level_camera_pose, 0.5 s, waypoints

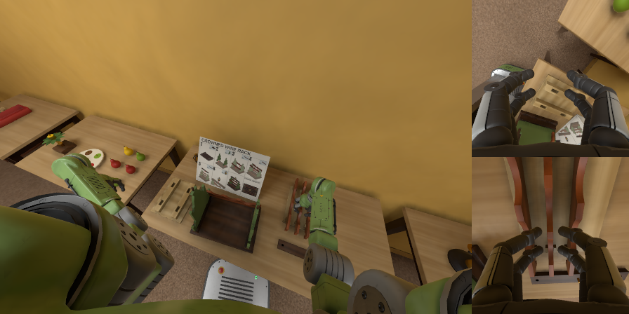R 358 837 295, 0 100 -1, 92 0 -39, 25, tips 18 -20 147, 18 20 147, -18 20 147, -18 -21 147. L -564 700 310, 0 100 0, -15 0 99, 51, tips 18 33 147, 18 -34 147, -18 -34 147, -18 34 147. Base. Camera 915, 0 79 62, 100 0 0
R589709324500600499592500461025t500500500i500500500m500500500r500500500 L359675328500600500485500599051t500500500i500500500m500500500r500500500 B500500500

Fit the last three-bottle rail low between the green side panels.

R589715324500600500592500461022t500502500i500498500m500498500r500504500 L359675328500600500485500599052i500499500m500499500r500501500
